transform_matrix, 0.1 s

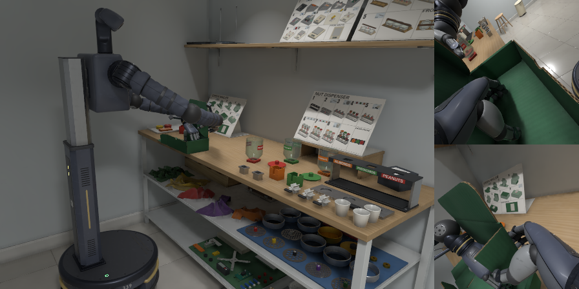R 614 -17 921, -26 84 -47, 96 29 0, 58, tips 15 6 124, 21 79 125, 4 79 125, -12 80 122, -26 82 111. L 560 62 797, -4 -2 -100, -4 100 -2, 76, tips 15 -1 124, 21 -92 126, 4 -92 125, -12 -92 122, -27 -94 108. Base. Camera -497 -1687 1354, 57 78 -26, 81 -58 2
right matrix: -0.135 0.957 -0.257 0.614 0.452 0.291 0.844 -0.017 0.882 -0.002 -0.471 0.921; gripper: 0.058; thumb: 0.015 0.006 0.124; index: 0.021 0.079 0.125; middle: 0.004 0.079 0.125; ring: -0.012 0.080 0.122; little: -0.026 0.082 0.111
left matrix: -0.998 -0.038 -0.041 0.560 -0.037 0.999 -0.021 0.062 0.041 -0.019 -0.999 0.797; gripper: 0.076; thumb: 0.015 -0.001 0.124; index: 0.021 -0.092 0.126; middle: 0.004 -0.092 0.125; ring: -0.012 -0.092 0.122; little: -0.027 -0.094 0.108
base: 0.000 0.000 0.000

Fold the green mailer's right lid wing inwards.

right matrix: -0.132 0.958 -0.256 0.616 0.451 0.288 0.845 -0.017 0.883 -0.004 -0.470 0.919; gripper: 0.053; thumb: 0.015 0.007 0.124; index: 0.021 0.074 0.125; middle: 0.004 0.074 0.125; ring: -0.012 0.075 0.122; little: -0.027 0.090 0.109
left matrix: -0.997 -0.035 -0.062 0.557 -0.034 0.999 -0.003 0.064 0.062 0.000 -0.998 0.782; gripper: 0.061; thumb: 0.014 -0.009 0.125; middle: 0.005 -0.092 0.127
